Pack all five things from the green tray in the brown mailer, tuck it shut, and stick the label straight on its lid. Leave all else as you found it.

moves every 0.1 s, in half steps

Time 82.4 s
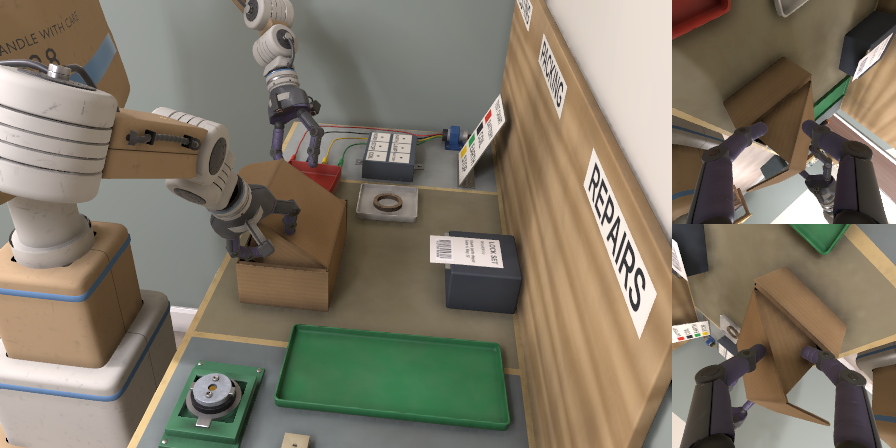C533 R478635444526580554419548467041t500471646i500528646e445551359 L486632502523571433577445468042t500530646i500472646e440560589

R501492496493494505500 L491416531503446533500t500507500i500492501e482450521
L489402502504458539500
R498496498 L493396479506482539500i500497500
R498498498502500502500t500503500 L496404453507496542500i500498500
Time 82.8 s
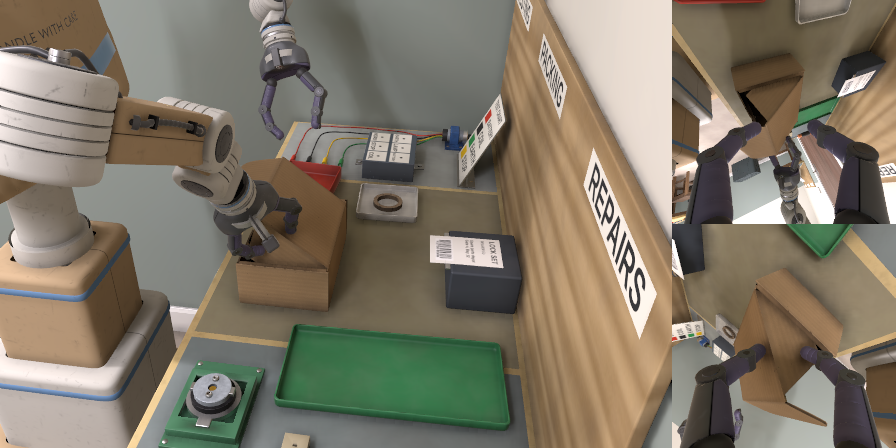C533 R478634443524582553418546466040t500470646i500527646e446549360 L484612502518578441594468487054t500536646i500465647e440551590

L493422430508500540500
R498496500 L489448407506502535500
R498496500500502502500i500499500 L485470394505502531500
R498496500i500499500 L481492392504500525500e575488403
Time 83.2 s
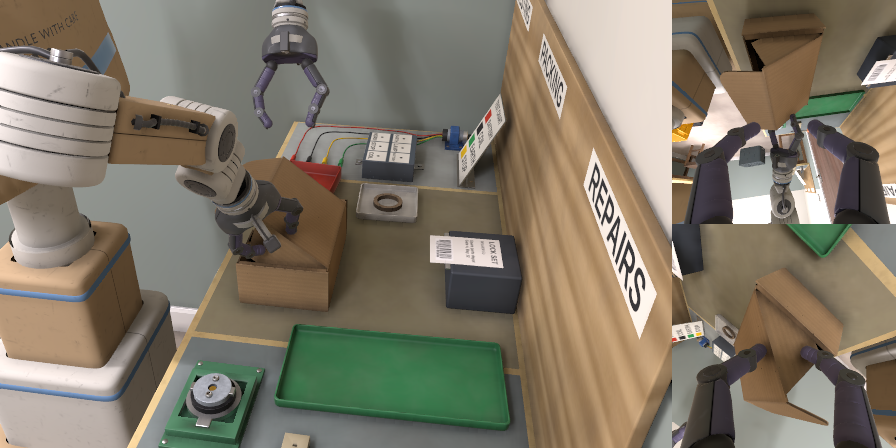C533 R479634443523582553417545466040t500471646i500527647e446549360 L482604483498583444599493485055t500536646i500464647e457545573

R500494498501500504500t500503499i500499500 L481510395503500521500
R507486497501500508500i500499500 L485528408503500517500
R513478494502500512500i500499500 L488538427502500514500
R522472491503500517500i500500499 L491538454502500511500
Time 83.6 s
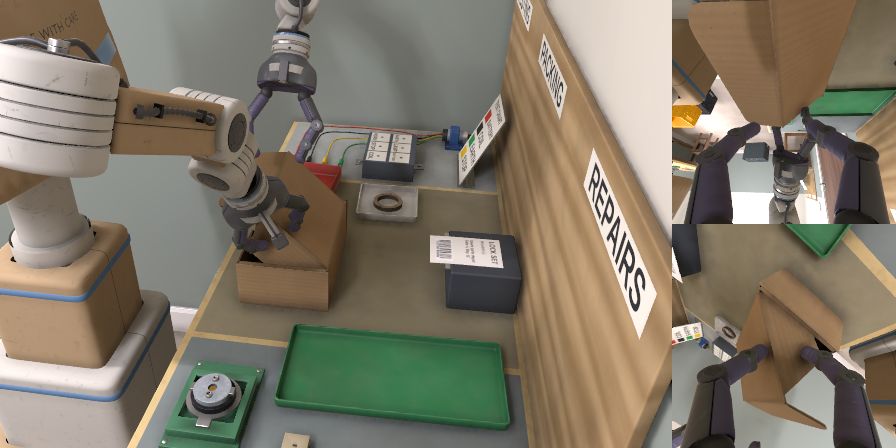C533 R481631442518582554415540467038t500473646i500527647e446547361 L479610465487583446599505485055t500536646i500464647e467547555

R531476485505504519500t500498500i500504500 L495530479503500507500
R549488472515522519500t500496500 L497522491504500503500
R568504456526544514500 L496516497506500501500
R584518443531558511500t500497500e478552464 L496510497
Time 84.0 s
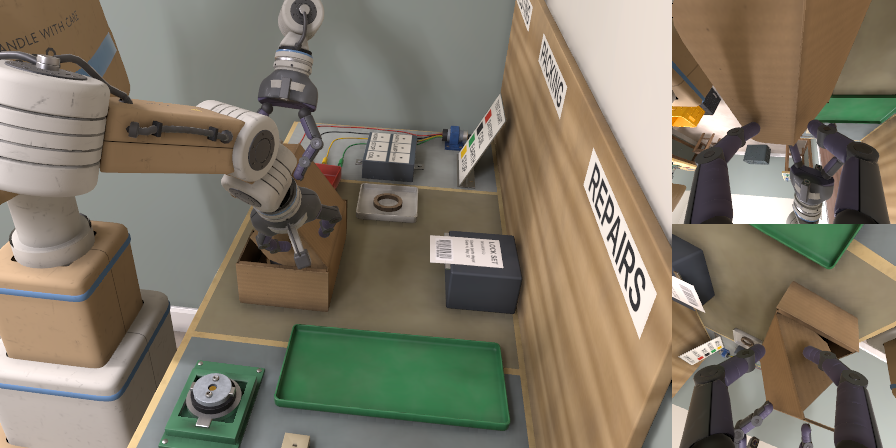C533 R493630436519577560406532490045t500470646i500531647e444549358 L479615464485585449599509485055t500536646i500464647e469549550

R593526442529558511500
R592540469520538515500
R587550500509516520500
R562546543503502519500
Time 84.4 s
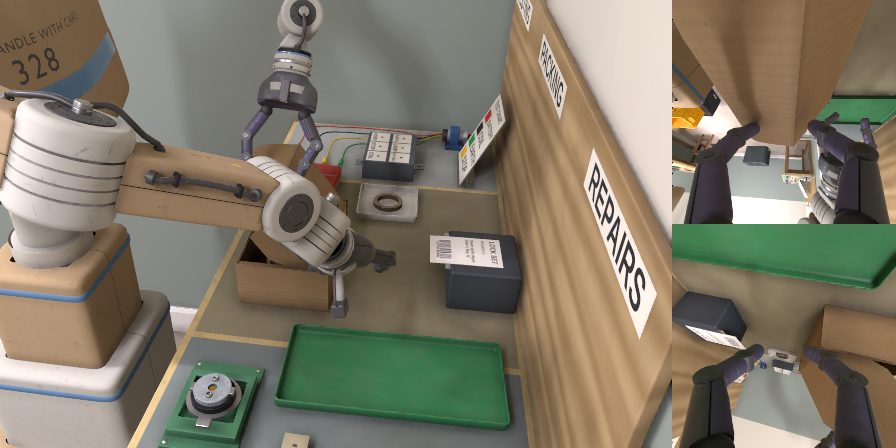C533 R512639431524573564403519514046t500468646i500531647e446560364 L479615463485585449599508485056t500536646i500464647e469549550

R534538566502500514500
R511522555
R500506524 Li500501500
L496496497500500500500
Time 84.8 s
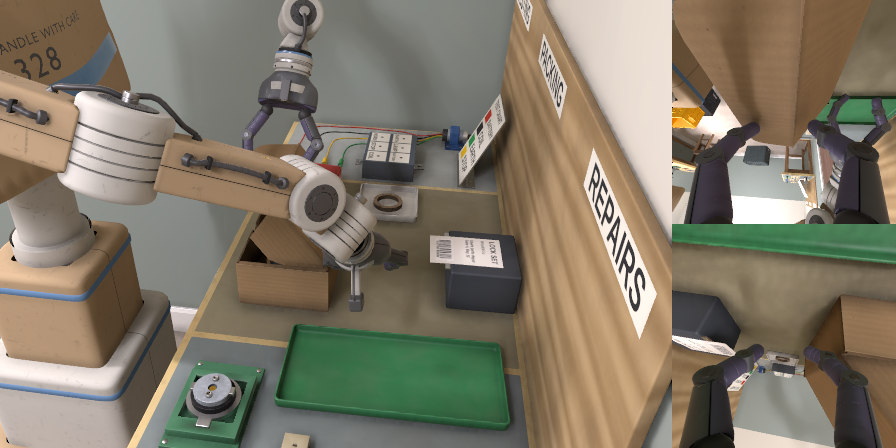C533 R515644440520574565402514514046t500468646i500531647e449565381 L479615464485585449599508485055t500536646i500464647e469549550

hold
hold
R496496501500500500500
L498498502
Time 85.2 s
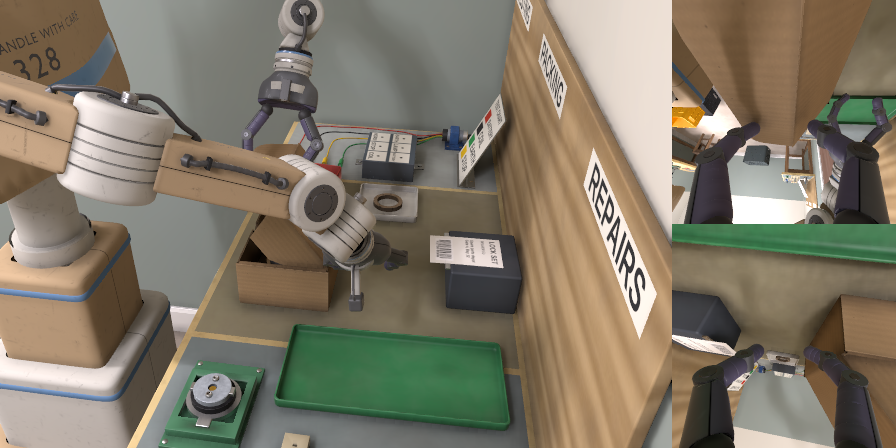C533 R515643440520573565402514514046t500468646i500531647e449565381 L479615464485585449599509485055t500536646i500464647e469549550

L500500502
hold
L498498500
hold
Li500501500
hold
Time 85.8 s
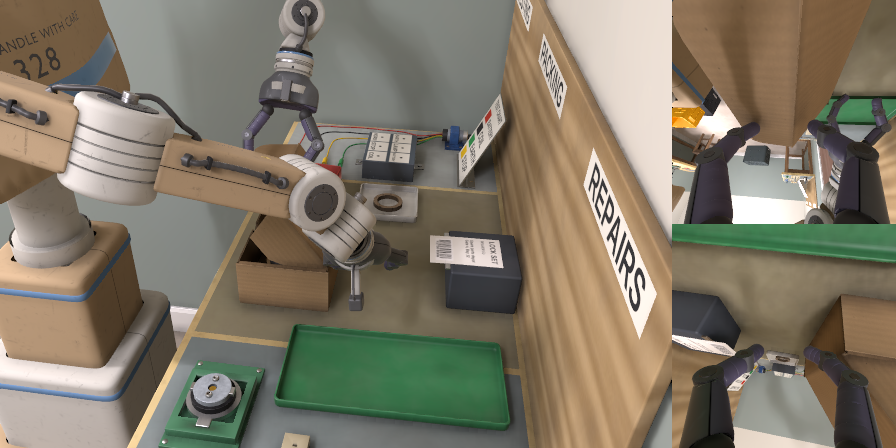C533 R515643440520573565402514514046t500468646i500531647e449565381 L479615464485585449599509485056t500536646i500464647e469549550

R493500505 L496500499
R488504512 L494504499
R485504516 L492508501
R486502514 L492512501
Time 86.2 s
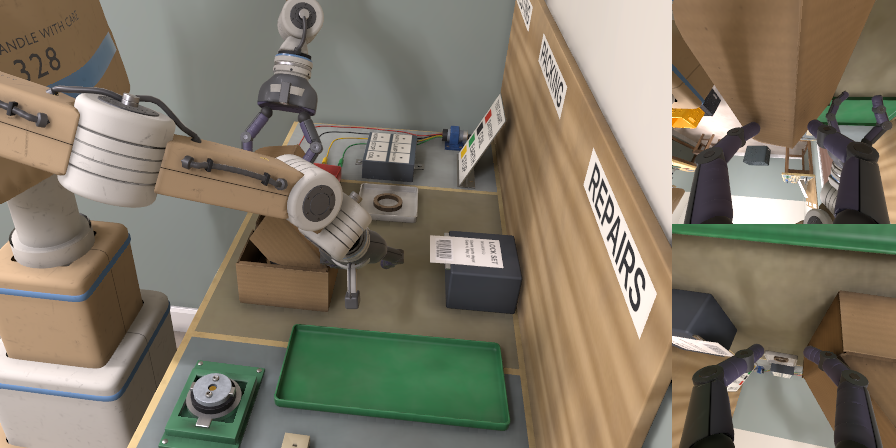C533 R513645443520573565402514514046t500468646i500531647e449566381 L478617464485585449599509485055t500536646i500464647e469550550

R489500508 L492516501500500498500
R489498502 L492518501499500496500
L490526500497500481500
R492498501 L488534502494500463500
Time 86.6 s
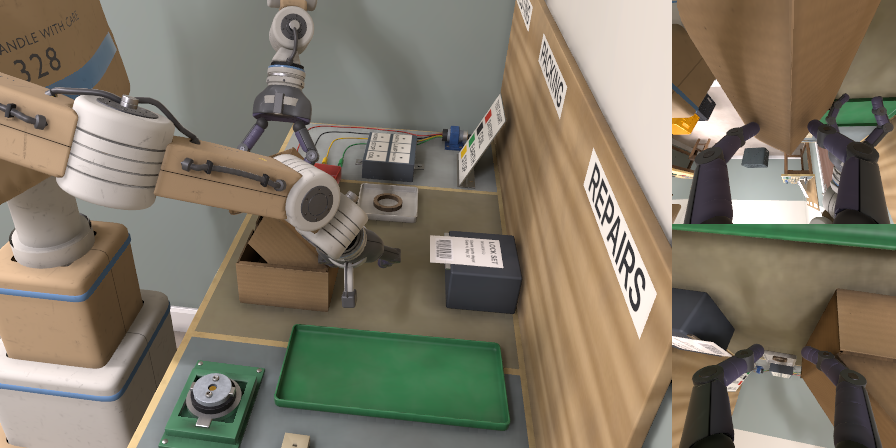C533 R512645443520573565402514514043t500468646i500528646e449566381 L477622464492585448599500485056t500536646i500463647e468553552

Ri500504500 L488536500493500454500i500502500
L492540501495500459500
Ri500506500 L500538500497498471500
L504536499497498481500i500504500
